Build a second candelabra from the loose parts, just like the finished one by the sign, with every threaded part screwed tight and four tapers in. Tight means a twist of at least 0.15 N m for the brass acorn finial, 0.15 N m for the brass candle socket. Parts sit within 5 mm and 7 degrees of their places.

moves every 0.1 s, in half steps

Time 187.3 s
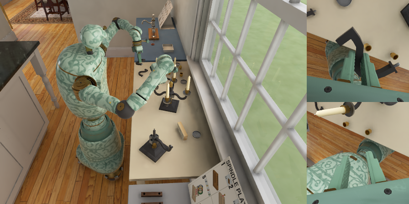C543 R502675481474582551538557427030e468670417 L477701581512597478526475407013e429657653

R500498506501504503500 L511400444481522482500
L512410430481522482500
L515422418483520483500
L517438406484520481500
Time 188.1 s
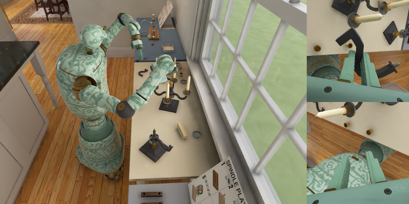C543 R502675482474582551537558427030e469671418 L483678542526583451487452413013e444643638

L519494385483518476500
L519496385483518476500
L517496384484518475500
L517500384484516475500
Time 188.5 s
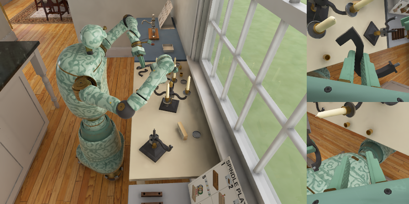C543 R502675482474582551537558427030e469671418 L487678517532572439467448421013e456642625

L517506384484516475500e547498422
L517516391486514475500
L514526398487512478500
L510542418491508484500
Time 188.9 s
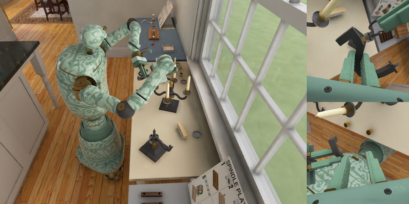C543 R502675482474582551537558427030e469671418 L490682494536561429451448430013e465642608

L506552440494506489500
L502548467496504494500
L501536486
L499520497
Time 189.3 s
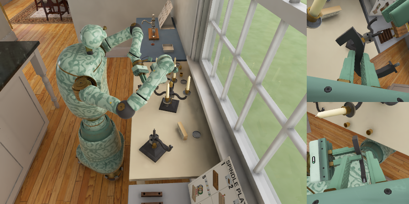C543 R502675482474582551537558427030e469671418 L491691488536558427448448432013e470648600

L498508499
hold
hold
R499506504
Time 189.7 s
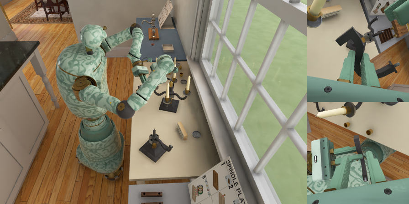C543 R502675482474582551537558427030e469671418 L491692488536558427448448432013e471649600

R495512509
R492522514
R488530519503502499500
R487536523
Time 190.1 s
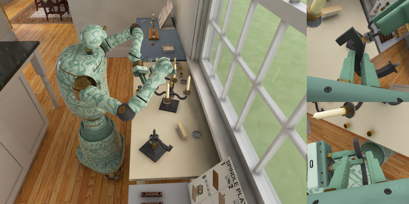C543 R500681485475581552537558427030e469675417 L491692488536558427448448432013e471649600

R488534521
R490528520
R492522516 L497498501498500499500
R494516510
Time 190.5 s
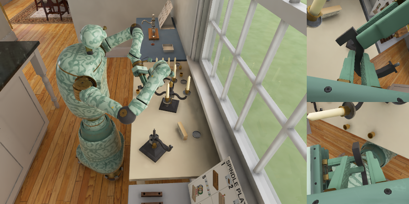C543 R498687489475581552537558427030e469681418 L491692488537558427448448432013e471649600

R496510505
hold
R497500501
R497498501500500500470
hold
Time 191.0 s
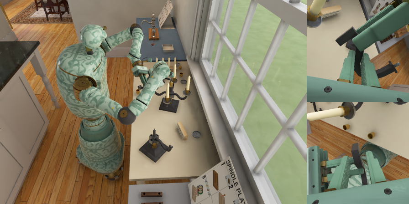C543 R498688489475581552537558427030e469682418 L491692488537558427448448433013e471649600

hold
hold
hold
hold
L500498500500500500514
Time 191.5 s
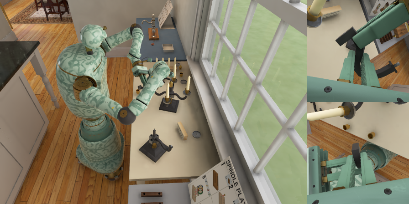C543 R498688489475581552537558427012e469682418 L491692488537558427448448432015e471649600

hold
hold
hold
L496496505
L491490512
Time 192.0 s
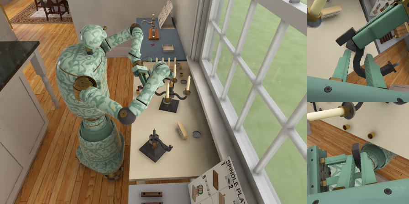C543 R498688489475582552537558427012e469682418 L491691489537558427448448432027e471649601

L486480525
L479470539
R493500495 L474462550
R482504486 L472458560
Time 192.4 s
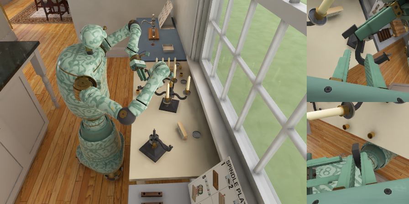C543 R497688488475582552537558427012e469682417 L487685498537558427448448432027e467645608

R465510469497498497500 L476462572504496506500
R446516451492494493500 L482474585509492516500
R434522434489490489500 L490486599515484527500
R428528421484488485500 L493496613522476538500
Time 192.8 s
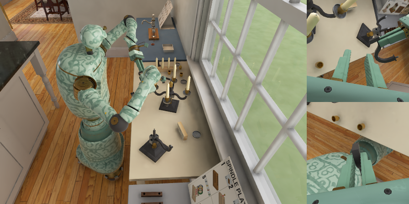C543 R486692477479586546544551426012e460684407 L484680517535568435462447424027e457642623

R431532411481486484500 L494500620528470545500
R441534404479484483500 L494500622532466549500e452476535
R458534398476482484500 L494500622535462548500
R477536393476482484500 L493500624537458544500
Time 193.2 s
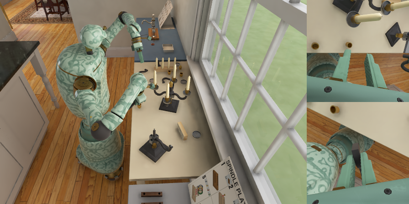C543 R475700457486594530559532426012e442681393 L483680543522589461500460408027e447638632

R500536390476482484500 L494498626538456540500
R519536389475484486500 L492496626541456537500
R537534392475484486500 L494494622539460532500e468468498
R551532395475484486500 L495494614533464526500e467474502
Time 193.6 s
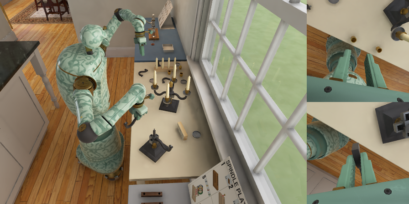C543 R480708434494599513570514430012e429678388 L482679569506599490535489407027e440634634

R559528403477484487500 L495496595526474516500e476488508
R560526412480488490500 L496496565518486509500e489504511
R553520428486492492500 L499496536509492504500e496508509
R538512452 L501498515
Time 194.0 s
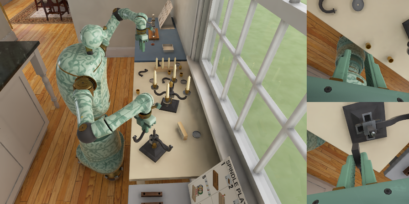C543 R491713418499600502576502435012e429678388 L482679580500600500545500411027e436634637

R521506474496498499500 L500500504502500501500
R509502488 L497500501
hold
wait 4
R499496502
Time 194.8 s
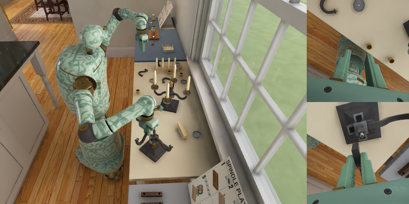C543 R493714415499600501576501435012e430678388 L482679581500600500545500411027e436634637

hold
hold
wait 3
R501502498
R503506499
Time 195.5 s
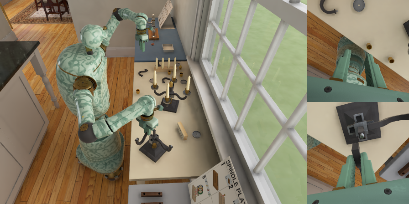C543 R493714415499600501576501435012e430678388 L482679581500600500545500411027e436634637

R504506500
R504506500
R503508499497500501500
R503508499
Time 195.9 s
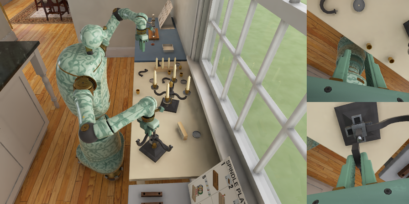C543 R495716415499600500576501435012e431679388 L482679581500600500545500411027e436634637

R505508498
R505508498500502500500
R505508498
R504508500
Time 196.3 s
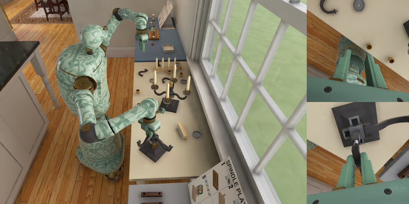C543 R496718414499600500575501434012e431679388 L482679581500600500545500411027e436634637

R503508499497500501500
R503508499
R504508500
R503508499
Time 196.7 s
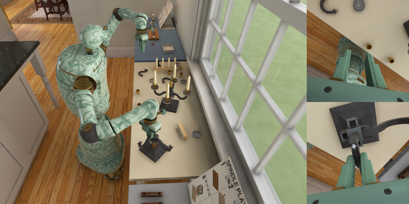C543 R497720414498600499575501434012e432680389 L482679581500600500545500411027e436634637

R501508498
R500510500
R500512500
R499510502
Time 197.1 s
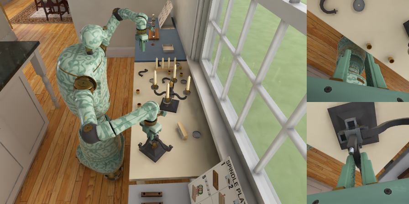C543 R497723414498600499575501434012e432681389 L482679581500600500545500411027e436634637

R499508502
R499508502
R499510502
R499510502
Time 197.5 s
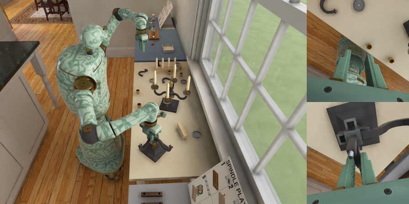C543 R497725414498600499575500434012e432681389 L482679581500600500545500411027e436634637

R499510502
R499510502
R499510502
R499510502
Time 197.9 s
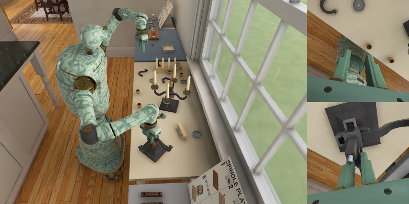C543 R497728414498600499575500434012e432682389 L482679581500600500545500411027e436634637

R499510502
R499510502
R499508502
R499510502
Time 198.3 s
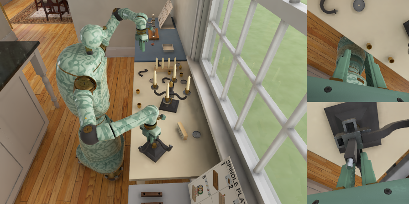C543 R497729414499600499575500434012e431682389 L482679581500600500545500411027e436634637

R499512502
R500500500500500500500
hold
hold
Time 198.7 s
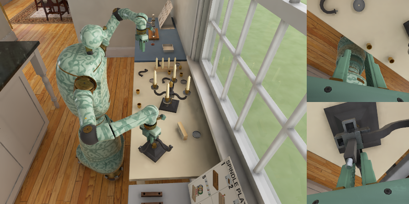C543 R497729414499600499575500434012e431682388 L482679581500600500545500411027e436634637

R499500502
hold
hold
R499500502499500502516
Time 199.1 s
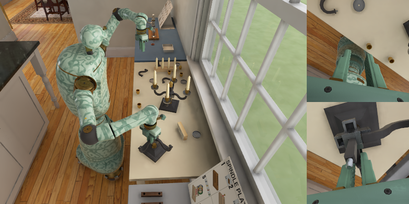C543 R497729414499600499575500434012e431682388 L482679581500600500545500411027e436634637

hold
hold
hold
hold
R500492500 L504506501500498500500
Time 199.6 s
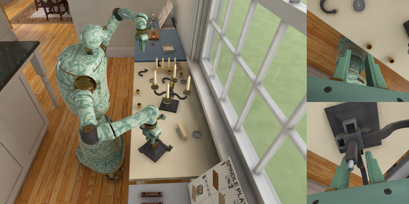C543 R497729414498600499575501434028e432682389 L482679581500600500545500411027e436634637

R500482500 L513516505500496500500
R500464500 L525532512500486500500
R500444500500498500500 L537546516500474500504
R501426503500494500500 L546556520500458500500
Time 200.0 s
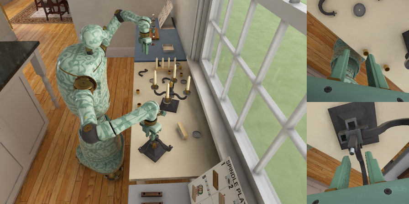C543 R497720414499600499576500435028e432681389 L488687583500600500557500418031e439637637

R502412501500490500500 L550562521500444500500
R503402503499478502500 L551564522501434498500
R506394507499464502500e525448512 L550562521501432498500
R513396516500452500500e527432519 L550562521501430498500e515518499
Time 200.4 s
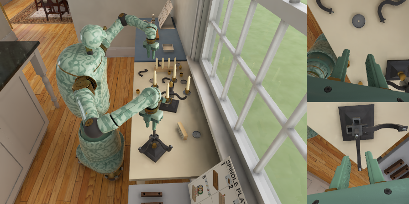C543 R499699415499600499587501451028e437673391 L499700588499600500588501453031e445643637

R521402528500444500500e533422526 L550562521500430500500e528530494
R532416545500438500500e539420537 L552562520500430500500
R543428562500436500500e544420547 L551564522501430498500
R548446576500436500500e552436554 L551562522501430498500
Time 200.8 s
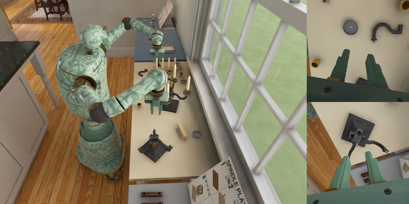C543 R506683426499600499600501495028e445656398 L510714592499600500600501503031e452650635

R544462586502436501500e557460557 L550560521501430498500
R532478594502436501500e551476552 L551562522501430498500
R516488598503438499500 L552562520501430498500
R490494599503436499500 L551562522501432498500
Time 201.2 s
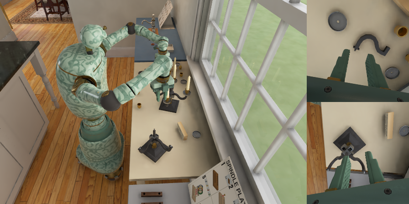C543 R512678446498600500591502541028e455649409 L521727596499600500586501552031e458658632

R463498595502436501500 L552562520501434496500
R440498584502438501500 L548560519501442496500
R424498574503442499500 L547556518501454498500
R416498562503452499500 L539544515501472498500
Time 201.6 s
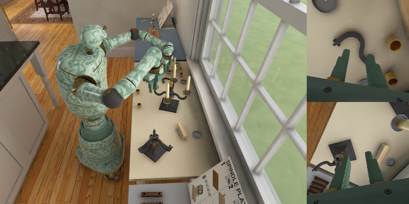C543 R499678463499600499564501577028e457648412 L532740600499600500560501580031e465667626

R415500553502464501500 L528530511501486498500
R432498538502478501500 L515516506501494498500
R453498522502488501500
R474498511
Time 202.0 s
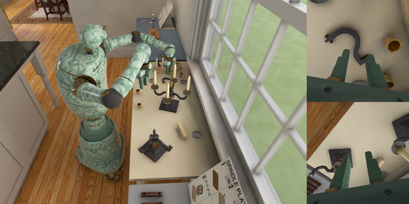C543 R487678471500600500552501586028e457648411 L534743601499600500557500582031e467671622

hold
R497500501
R498500499
hold
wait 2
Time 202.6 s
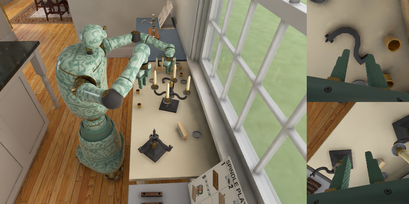C543 R486678471499600500552501585028e457648411 L534743601500600501557500582031e467671623

R499500497
hold
hold
hold
L500508500
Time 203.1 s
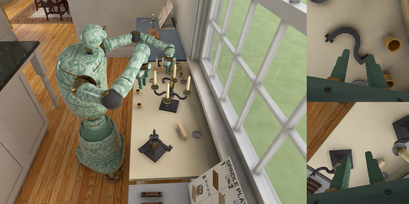C543 R487678471499600500552500585028e456648411 L534743601500600501557500582031e467671623

L501522498
L502540494
L505552493
L504556495
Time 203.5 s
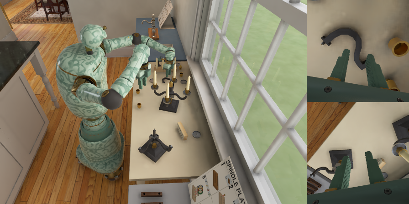C543 R486678471499600500552501585028e456648411 L535751600499600500557500582031e469676621

L501548498
L498534499
L498518499
L500506500
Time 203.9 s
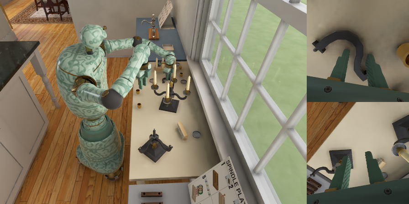C543 R487678471499600500552501585028e456648411 L535759600499600500557500582031e469681619

hold
hold
hold
R503498503501508503500 L497498501500500500470
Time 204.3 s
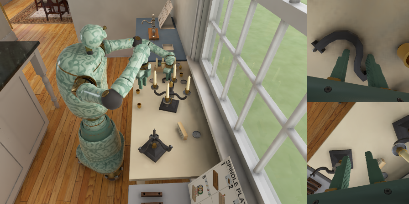C543 R487678471499600500552501585028e456648411 L536759600500600500557500582030e469681619

R510498508504518506503
R516498515506532511500 L500490500
R519498518508546514500 L500478500
R519496518506556517500e527522519 L500454500
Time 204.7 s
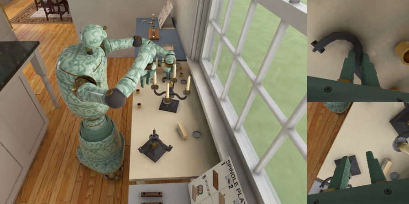C543 R490678474491599506573503568031e460649414 L536756600499600500557500582012e469680619

R517496517507562522500e524524516 L498432499
R517498517506564524500 L498410499499498497500
R517496517504564523500 L500398500497498497500
R517496517501562526500 L501392498493496495500
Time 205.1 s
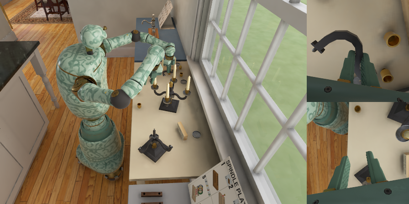C543 R494677478479596516595516528031e465654417 L536737600502600499556500583012e467670623

R517496517500562528500 L501390496492494493500
R517496517499562530500 L500388496491490490500
R515496517497560531500 L495388492487490489500
R517496517493558534500 L486392486485490488500
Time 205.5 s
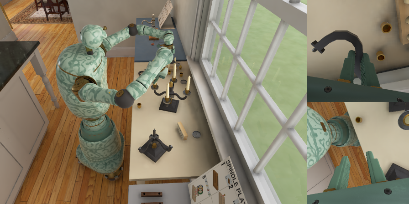C543 R498676481467590527591538484031e469657421 L535714599510599492550502586012e462659627

R519494518493558534500 L480396479485488488500
R519496518491552533500 L468400471485488488500
R519496516490546531500 L459406463485490488500
R516496515494534521500 L447416454485490488500e456470530
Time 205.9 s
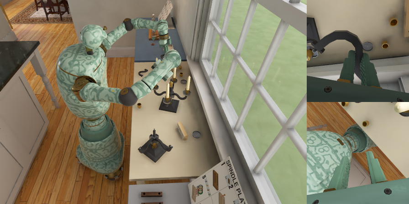C543 R503675485457583536567556451031e472658427 L528694592521596483543507590012e453652634

R513496511497520514500 L439426446485490490500e456478530
R507498505498510506500 L433438440485490490500e459486529
L429450434483490489500e464494527
L428462427483490489500e470498523
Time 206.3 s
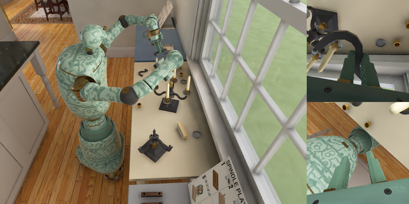C543 R504675486456582538561558446031e473659429 L514682580531592474537513592012e445648640

L428470421482490491500e479500515
L432480416482490491500e489498506
L436488411482490491500e498496499
L442492405482492491500e511492489
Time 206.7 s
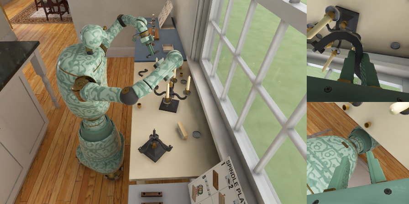C543 R504675486456582538561558446031e473659429 L500678562540585467531522593012e442647642

L448494401482492491500e521488478
L457496395482492491500e533484465
L465498392480492490500e540480453
L474498389480492490500
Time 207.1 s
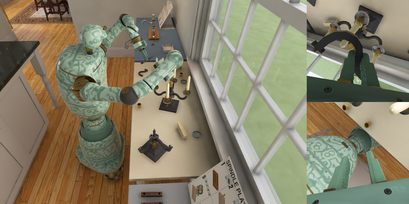C543 R504675486456582538562558446031e473659429 L491678540548577459526532591012e448644635

L481496388480492490500
L490498387480494490500
L497500385480494490500
L503504387480494490500
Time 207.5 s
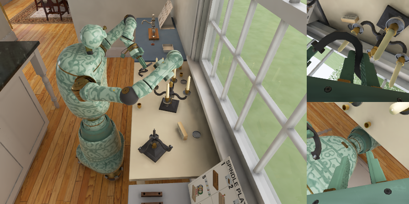C543 R504675486456582538562558446031e473659429 L490678517556568452524542588012e459640618

L507508389480494490500e542494403
L508516391481494493500
L509526399485496494500
L508540417490498494500
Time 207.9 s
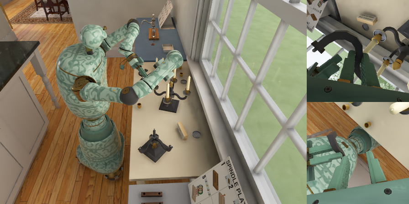C543 R504675486456582538562558446031e473659429 L492682495561560447523551583012e467640598

L507550438
L504546463496500499500
R497498501 L501534481
L500518494
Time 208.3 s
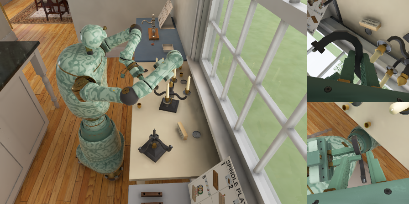C543 R504675486456582538562558446031e473659429 L493691488561558446523552582012e471645588

hold
hold
hold
R497504503 L497500501
R491512507
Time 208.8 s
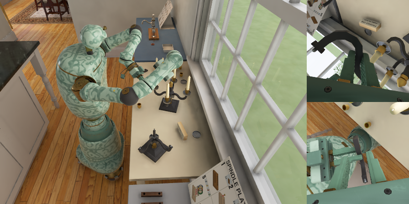C543 R504676486456582538562557446031e473659429 L492691488561558446523552582012e472646588

R485522511502500501500
R482528514
R481532516
R481532516
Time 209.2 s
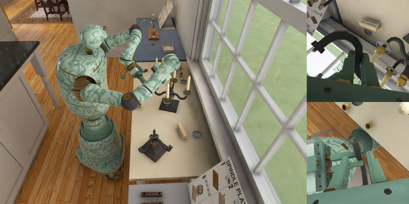C543 R501682489456582538562558446031e474666427 L493691488561558446523552582012e472646588

R482528514
R485522511
R490514509
R494508504
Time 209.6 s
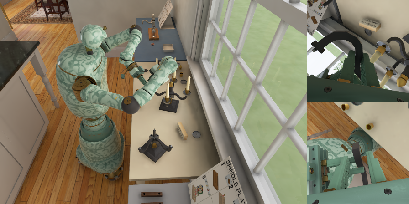C543 R498687492456582538562558446031e474671426 L493691488561558446523552582012e472646588

R495502502
R497500501
hold
R500500500500500500469
